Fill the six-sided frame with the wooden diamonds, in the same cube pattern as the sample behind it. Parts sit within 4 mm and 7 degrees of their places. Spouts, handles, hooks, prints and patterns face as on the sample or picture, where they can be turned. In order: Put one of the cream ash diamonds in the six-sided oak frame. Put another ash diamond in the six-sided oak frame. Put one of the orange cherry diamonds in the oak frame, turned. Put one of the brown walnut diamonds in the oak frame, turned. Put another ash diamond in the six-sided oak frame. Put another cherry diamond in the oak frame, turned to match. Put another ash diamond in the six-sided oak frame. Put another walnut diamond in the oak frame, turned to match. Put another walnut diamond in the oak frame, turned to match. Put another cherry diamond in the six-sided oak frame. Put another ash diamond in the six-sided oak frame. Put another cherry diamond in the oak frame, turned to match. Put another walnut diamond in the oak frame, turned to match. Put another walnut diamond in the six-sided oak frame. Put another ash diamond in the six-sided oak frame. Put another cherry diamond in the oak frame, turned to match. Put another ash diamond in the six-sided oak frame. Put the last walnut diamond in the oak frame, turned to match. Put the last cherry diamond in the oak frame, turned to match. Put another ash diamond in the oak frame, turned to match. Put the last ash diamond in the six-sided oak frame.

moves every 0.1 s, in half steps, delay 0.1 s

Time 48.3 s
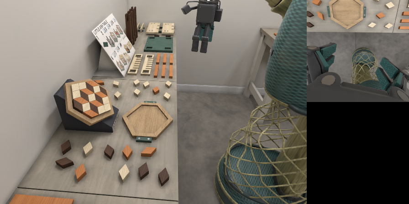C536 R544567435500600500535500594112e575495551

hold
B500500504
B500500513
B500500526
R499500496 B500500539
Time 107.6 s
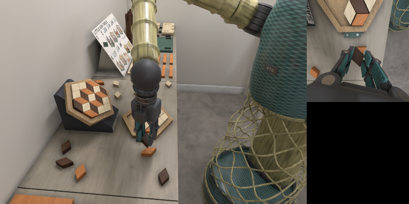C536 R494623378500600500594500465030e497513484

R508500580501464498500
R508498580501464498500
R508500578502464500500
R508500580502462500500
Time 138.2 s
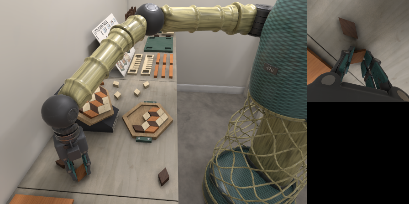C536 R441637352501600500587499549030e494549456

hold
R502490500500500500490
R503478503500500500490
R509460510500508502490
R517448521500520500500
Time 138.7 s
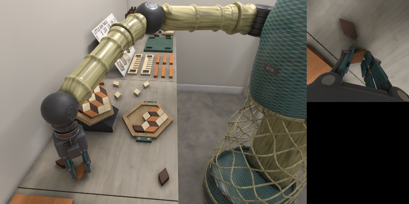C536 R441635353501600500588499548030e494548456

R529446538500528500500
R539454553500532500500
R548468563500534498500
R550484566500536498500
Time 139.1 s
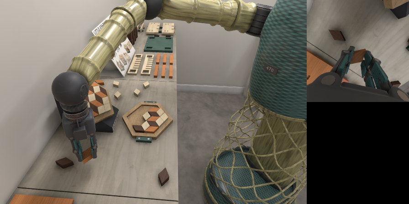C536 R449623364499600499597501525030e492535472

R551494568501536498500
R553498570501534498500
R553500570500534498500
R553500570500536498500
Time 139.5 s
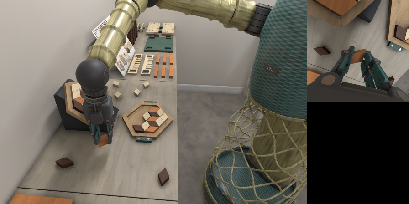C536 R460623378499600499600501500030e492527489

R551502570501536498500
R551500568501534498500
R553500568501534498500
R553500568500536498500
